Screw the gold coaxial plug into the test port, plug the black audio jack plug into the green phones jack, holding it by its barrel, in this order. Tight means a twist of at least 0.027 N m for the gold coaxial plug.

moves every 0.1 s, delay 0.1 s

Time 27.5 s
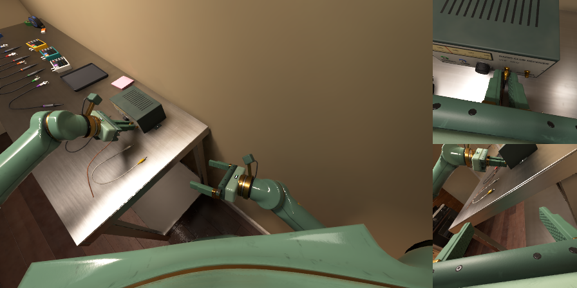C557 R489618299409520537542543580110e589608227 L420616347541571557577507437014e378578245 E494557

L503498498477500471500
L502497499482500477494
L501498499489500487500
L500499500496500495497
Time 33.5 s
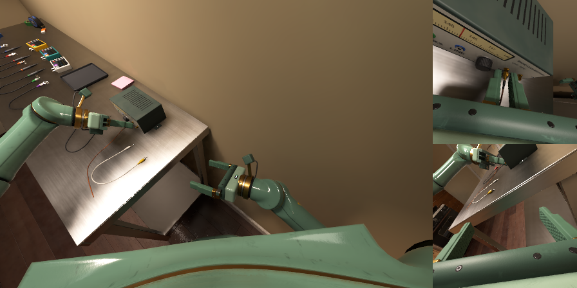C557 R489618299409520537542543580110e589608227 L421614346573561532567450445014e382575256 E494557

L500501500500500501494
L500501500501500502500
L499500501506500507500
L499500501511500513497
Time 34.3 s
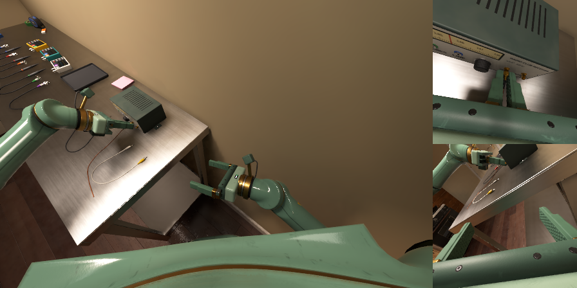C556 R489618299409520537541543580110e589608228 L420615347554570547577483438008e378574250 E494557

L498500502521501526500
L498499501521501525500
L499498501518501521500
L500498501513501516506
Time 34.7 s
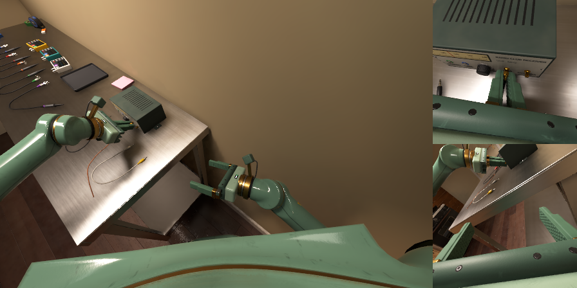C557 R489618299409520537541543580110e589608228 L420615347527567569573532440008e376576243 E494557

L500498500507501509500
hold
hold
L500501500499500498500
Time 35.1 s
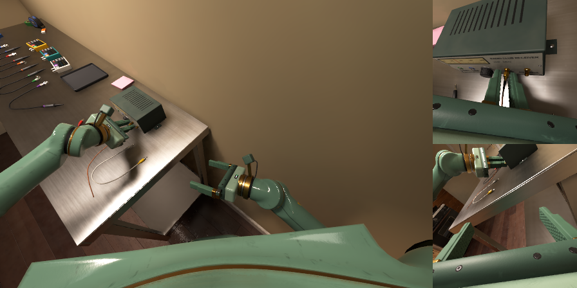C557 R489618299409520537541543580110e589608228 L419615347517561577567550445014e377578240 E494557

L501501500492500491500
L501501499485500482500
L501501498478500474500
L501501498474500469500
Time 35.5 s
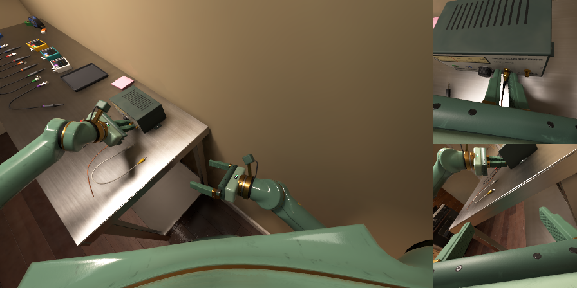C557 R489618299409520537542543580110e589608228 L420615347526567570572535440014e376576242 E494557

L502499498473500466500e507500521
L503498498473500466500
L503498498477500471500
L502497498482500477494
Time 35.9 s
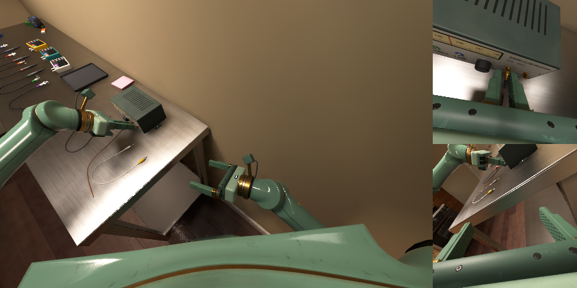C557 R489618299409520537542543580110e589608227 L420615346558569543575475439014e378574251 E494557

L502498498490500487500
L500499500496500496497
hold
L499499500501500501500
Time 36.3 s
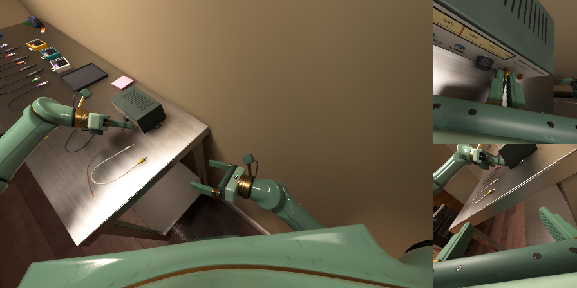C557 R489618299409520537542543580110e589608227 L421615346573561531566450445008e381575256 E494557

L499499501506500507500
L499500501511500513500
L498500501516500520500
L497500502520500524500
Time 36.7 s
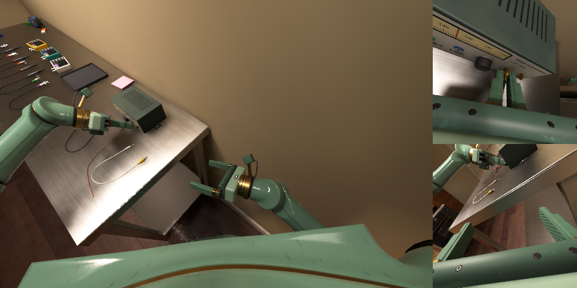C556 R489618299409520537541543580110e589608228 L421615346566565536571461441008e380574254 E494557

L497500502522500526500
L497500502522501526500
L498499502521501526500
L498499502521501525500e500507486
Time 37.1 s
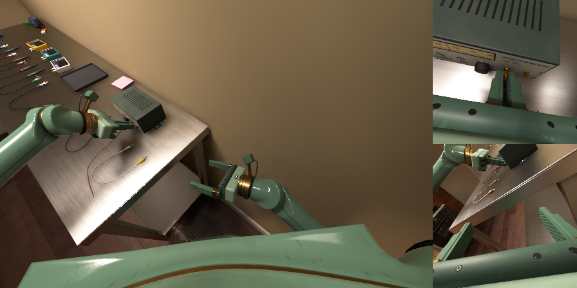C556 R489618299409520537541543580110e589608228 L420615347540571558577508437008e375573246 E494557

L499498501518501521500
L500498501514501516506
L500498501508501509500
hold
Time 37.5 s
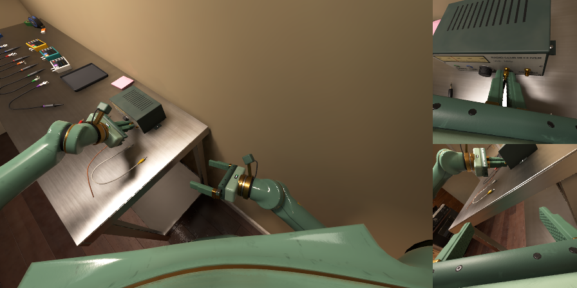C557 R489618299409520537541543580110e589608228 L419615347519563576568547444010e376576241 E494557

hold
L500500499498500499500
L501501499492500491500
L501502498485500482500
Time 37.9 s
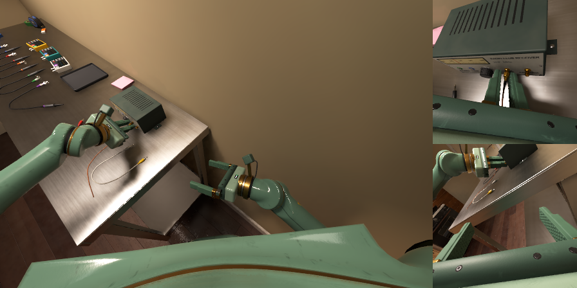C557 R489618299409520537541543580110e589608228 L419615347518562577567549445014e376577241 E494557

L501502498478500474500
L501501498474500469500
L502499498473500466500
L503498498473500466500
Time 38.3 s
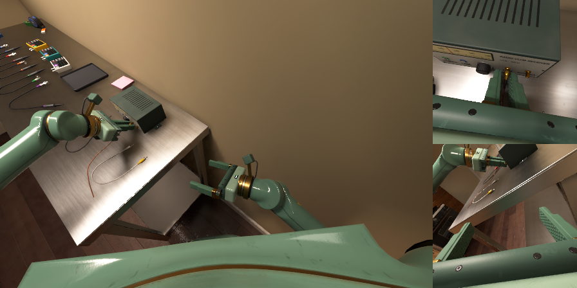C557 R489618299409520537542543580110e589608228 L420616347540571557577507437014e375572246 E494557

L504497498477500471500
L503497499482500477494
L502499499489500487500
L500499499496500496497
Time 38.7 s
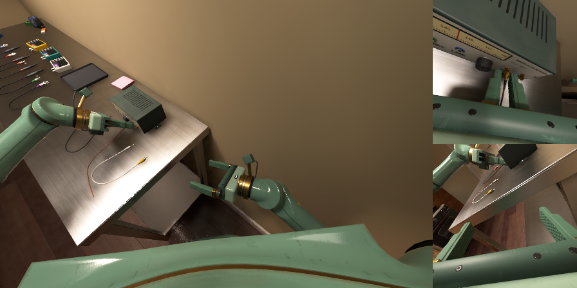C557 R489618299409520537542543580110e589608227 L421615346570563534569455443010e380573255 E494557

L500500500500500500500
L500500500501500501500
L499500500505500507497
L499501501511500514500
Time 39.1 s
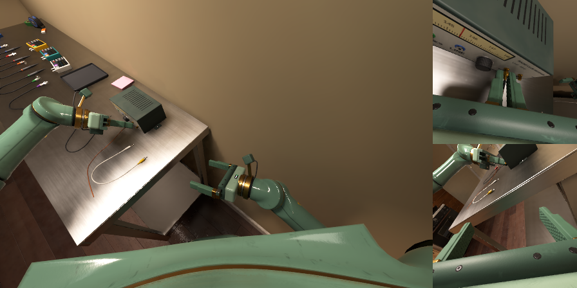C557 R489618299409520537542543580110e589608228 L421615346572561532567450445008e380573257 E494557

L498501501517500520500e491500482
L497501501520500524500
L497501501521500526500
L497501501521501526500
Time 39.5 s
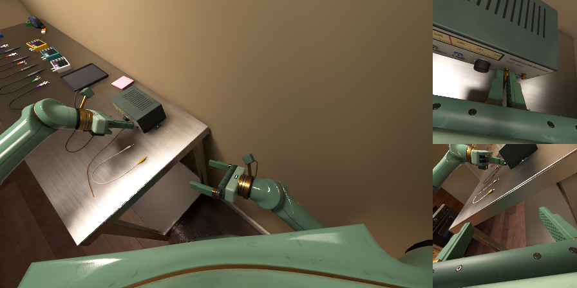C556 R489618299409520537541543580110e589608228 L420615347554570547576483438008e377573250 E494557

L497500502521501526500
L498500502521501525500
L498499501518501521500
L499499501513501516506
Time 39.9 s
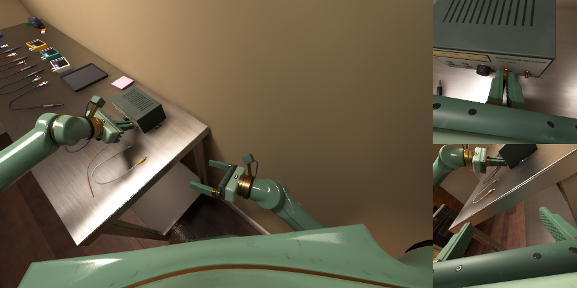C556 R489618299409520537541543580110e589608228 L420615347527567569573532440008e374572244 E494557

L499499501507501509500
L500499500
hold
L501500499500500500500
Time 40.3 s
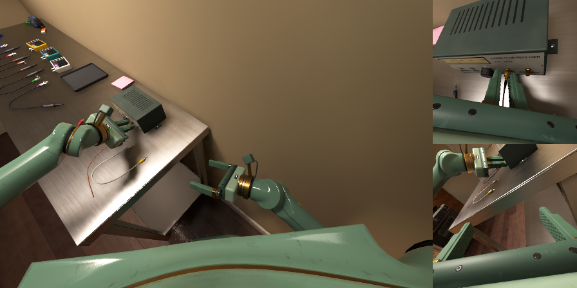C557 R489618299409520537541543580110e589608228 L419615347518561577567550445014e375575241 E494557

hold
hold
hold
L501501500492500491500
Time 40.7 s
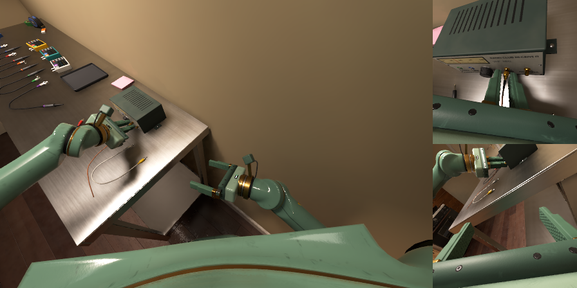C557 R489618299409520537542543580110e589608228 L419615347518561577567550445014e375575241 E494557

L501501499484500481500
L500501499478500473500
L501501498474500469500e502494515
L502499498472500467500
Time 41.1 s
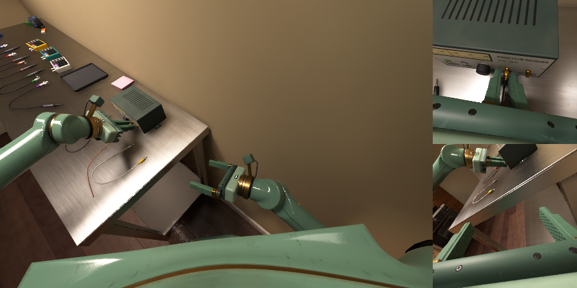C557 R489618299409520537542543580110e589608228 L420616347537570561576515437014e374571245 E494557

L504498497473500467500
L503498498477500471500
L502498498482500477494
L502498499489500487500
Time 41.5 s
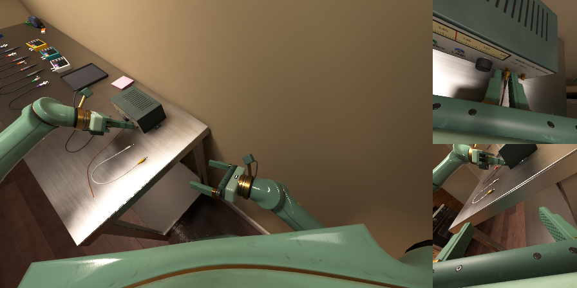C557 R489618299409520537542543580110e589608228 L420615346568565536570459442013e378572254 E494557

L500499500496499496497
hold
L500499500501500501500
L499500501506500507500
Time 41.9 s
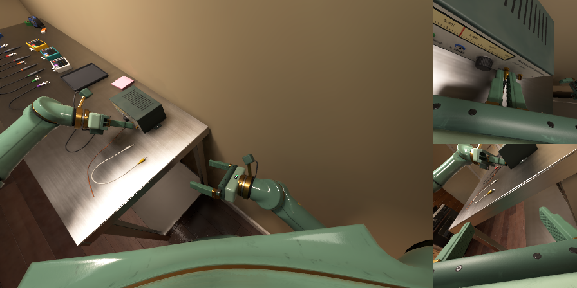C557 R489618299409520537542543580110e589608228 L421615346572561532567450445008e380573257 E494557

L499500501511500513500
L498501501516500520500
L497501502520500524500
L497501502522500526500
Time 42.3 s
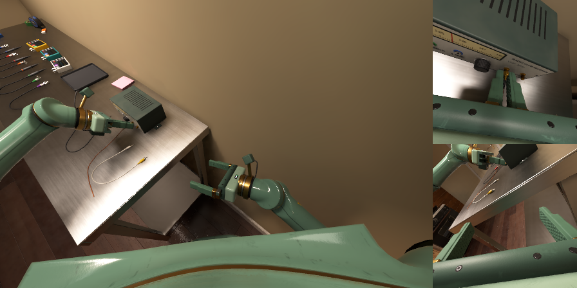C556 R489618299409520537541543580110e589608228 L420615347558569543575476438008e377572253 E494557

L497500502522501526500
L498500502521501526500e496502485
L498499502520501525500
L499499501518501521500
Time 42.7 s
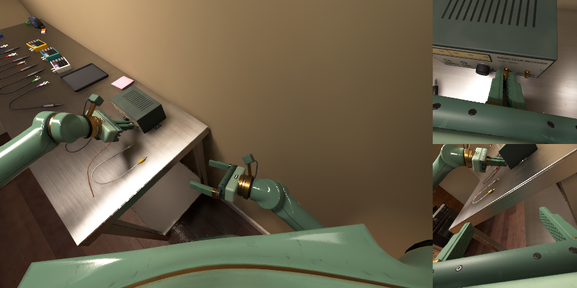C556 R489618299409520537541543580110e589608228 L420615347531569566575526439008e374570245 E494557

L499498501514501517506
L500499501508501509500
hold
L501500499500500500500
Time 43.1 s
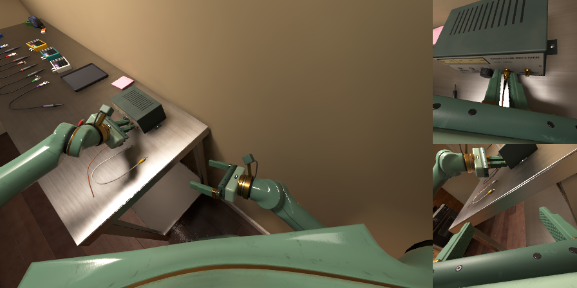C557 R489618299409520537541543580110e589608228 L419615348518561577567550445014e375574242 E494557

L500500499498500499500
L500501499492500491500
L501501499485500482500
L501501498478500474500
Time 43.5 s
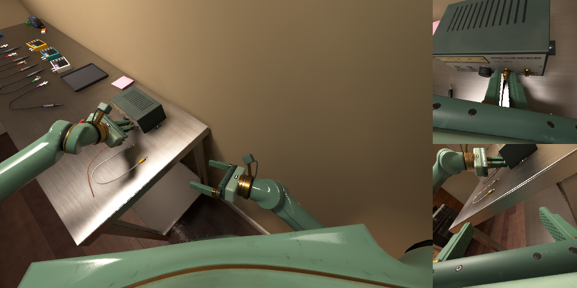C557 R489618299409520537542543580110e589608228 L420615347523565572571540442014e375573243 E494557

L502501498474500469500
L502499498473500466500
L503498498473500466500
L503497498477500471500
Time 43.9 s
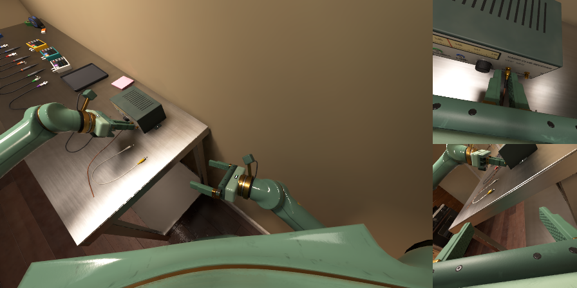C557 R489618299409520537542543580110e589608228 L420616347554570547576483438014e375569249 E494557

L503497499482500477494
L502498499489500487500
L500499500496500496497
hold
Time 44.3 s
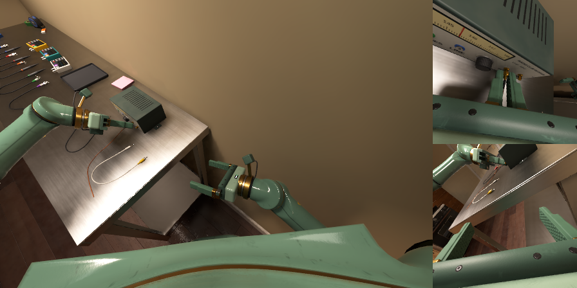C557 R489618299409520537542543580110e589608228 L421615346573561531566449445008e379571257 E494557

L500500501502499501497
L499500501506500507500
L499500501511500514500
L498501501516500520500
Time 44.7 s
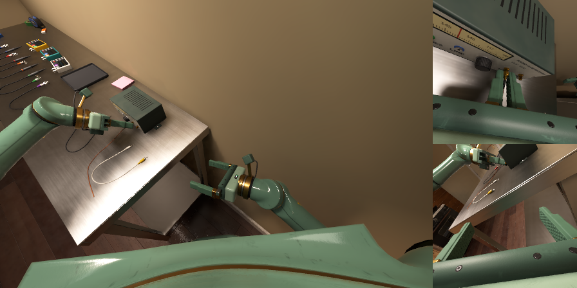C557 R489618299409520537542543580110e589608228 L421615346569564534569457442008e379571256 E494557

L498501502520500524500e490497480
L497501502522500526500
L497500502522501526500
L498500502521501526500
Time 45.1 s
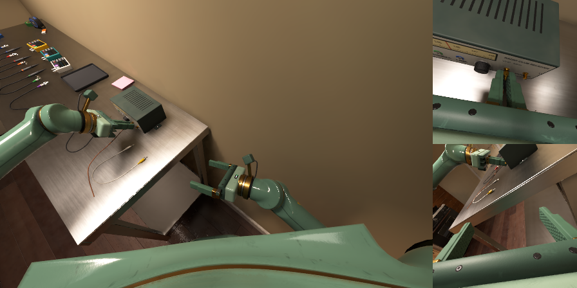C556 R489618299409520537541543580110e589608228 L420615347544571555577501437008e374570249 E494557

L498499502520501525500
L499499501518501521500
L499498501514501517506
L500499501508501509500
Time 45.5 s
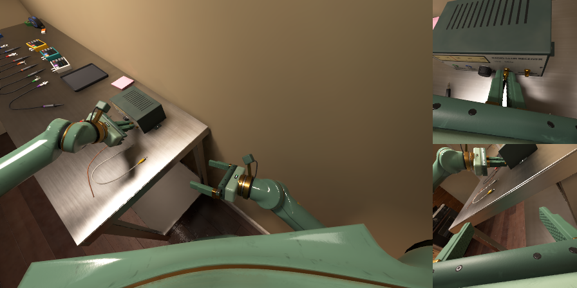C557 R489618299409520537541543580110e589608228 L419615347521564574570544443008e373571243 E494557

hold
hold
L500500499498500499500
L500501499492500491500
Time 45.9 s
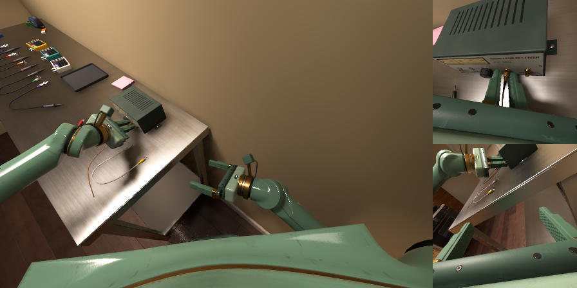C557 R489618299409520537541543580110e589608228 L420615347518561577567550445014e374572242 E494557

L501501499485500482500
L501501498478500474500
L502501497474500469500e502494516
L502499498473500466500
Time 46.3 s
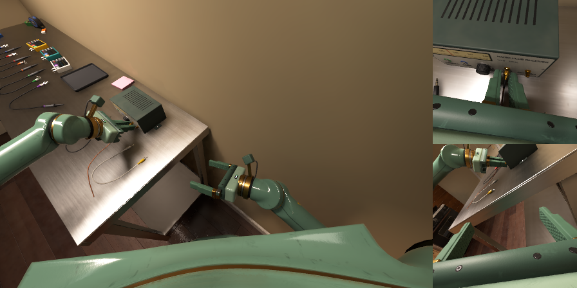C557 R489618299409520537542543580110e589608228 L420616347536571561576515437014e373568246 E494557

L503498498473500467500
L503497498477500471500
L503497499482500477500
L502498499489500487500
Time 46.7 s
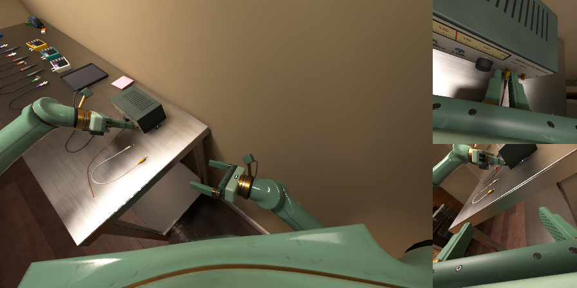C557 R489618299409520537542543580110e589608227 L420615346567565536570459442014e377570254 E494557

L501499499496500495500
hold
hold
L500500500500500501494
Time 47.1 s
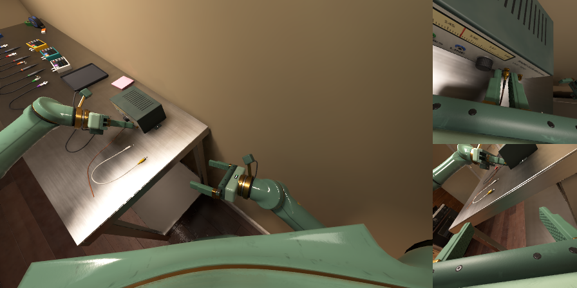C557 R489618299409520537542543580110e589608228 L421615346573561532566450445014e379571257 E494557

L500500500501500502500
L499500500506500507497
L498501500511500513500
L498501501516500520500
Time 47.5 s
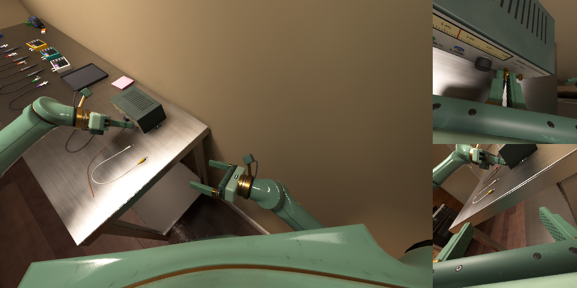C557 R489618299409520537541543580110e589608228 L421615346568564535570457442008e378570256 E494557

L497501501519500524500
L497501501521501526500
L497501501521501526500
L497500501521501526500
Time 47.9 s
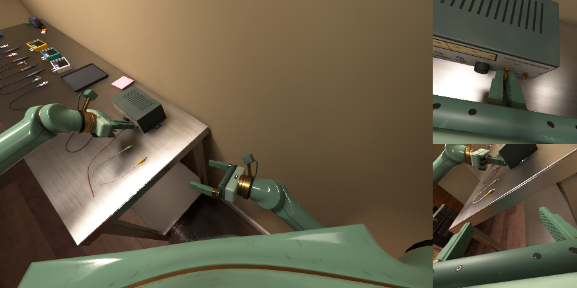C556 R489618299409520537541543580110e589608228 L420615347544571555577502437008e374568249 E494557

L498500501520501525500e499507488
L498499501518501521500
L499498501514501516506
L499498501508501509500
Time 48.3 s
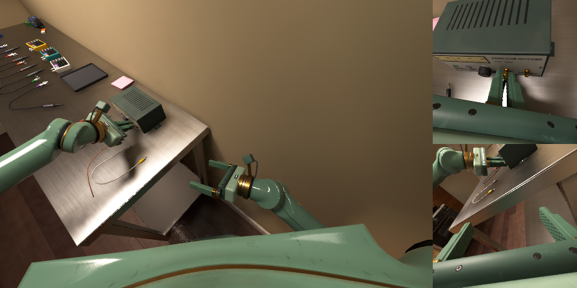C557 R489618299409520537541543580110e589608228 L420615347521563575569544443008e373570244 E494557

L500499500
hold
L501501499498500499500
L501501499492500491500
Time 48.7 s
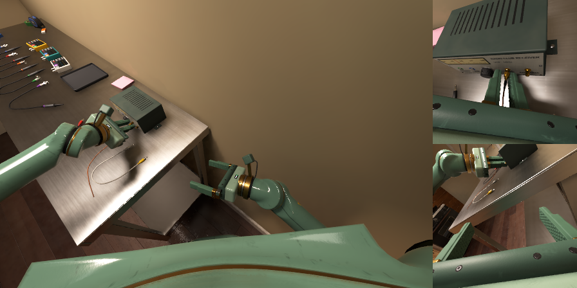C557 R489618299409520537541543580110e589608228 L419615347518561577567550445014e374571243 E494557

L501502499484500482500
L500502498478500474500e499490511
L501501497474500469500
L503499498473500466500
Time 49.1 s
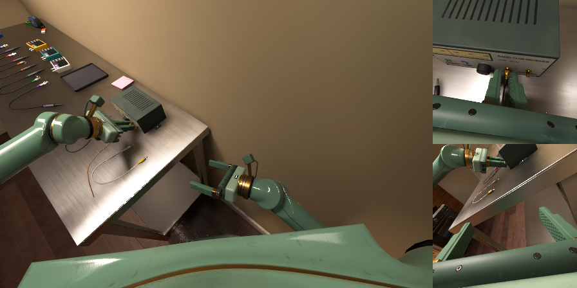C557 R489618299409520537542543580110e589608228 L419616347536571561576515437014e373568246 E494557

L504498498473500467500
L504497498477500471500
L502497499482500477494
L501498499489500486500
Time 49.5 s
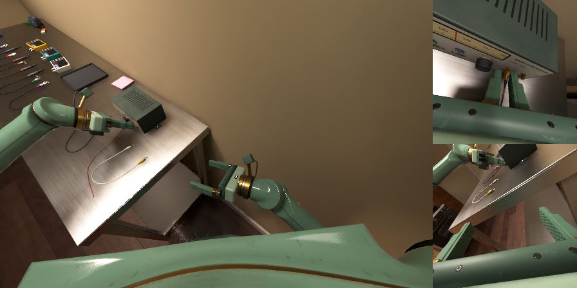C557 R489618299409520537542543580110e589608228 L420615346567565536570459442014e377569254 E494557

L500499500496500495497
hold
L499500500502499502497
L499500501506499507500
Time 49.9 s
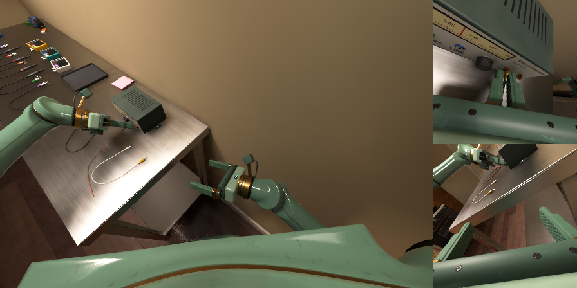C557 R489618299409520537542543580110e589608228 L421615346573561531566449445008e379570258 E494557

L499500501511500514500
L498501501516500521500
L497501502520500524500
L497501502521500526500
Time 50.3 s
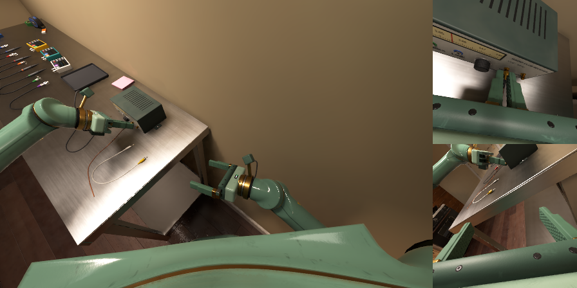C556 R489618299409520537541543580110e589608228 L420615347557569543575476438008e376568253 E494557

L497500502522501526500
L497500502522501526500e496502486
L498499502521501525500
L499499502518501521500
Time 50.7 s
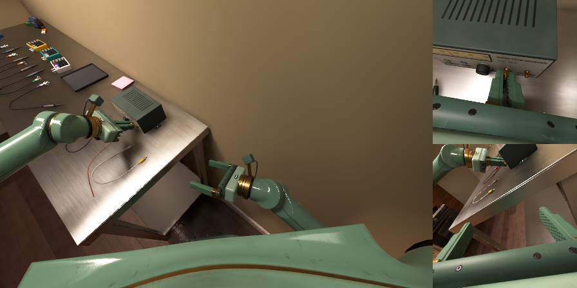C556 R489618299409520537541543580110e589608228 L419615347530569566575526439008e372567246 E494557

L499498502514501516506
L500498501508501509500
hold
hold
